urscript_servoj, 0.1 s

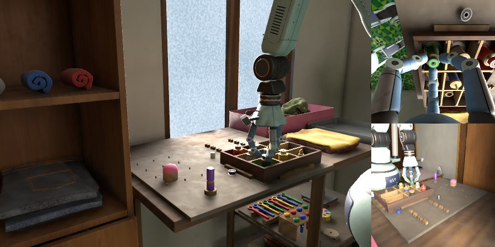R joints 13 17 138 7 17 31, 300 -75 77, 1 0 -100, 63 -77 1, 25, tips 0 -20 146, 18 10 146, -17 10 146. Torso joints 277. Base. Camera 1 731 366, 57 -79 -23, -81 -59 -2
servoj([0.2322, 0.3016, 2.4047, 0.1141, 0.2954, 0.5470])
rq_move(211)
set_thumb([0.000, -0.020, 0.146])
set_index([0.018, 0.010, 0.146])
set_middle([-0.017, 0.010, 0.146])
set_torso([0.277])
set_base([0.000, 0.000, 0.0000])

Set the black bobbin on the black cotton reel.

rq_move(207)
set_thumb([0.000, -0.021, 0.146])
set_index([0.019, 0.011, 0.146])
set_middle([-0.019, 0.011, 0.146])
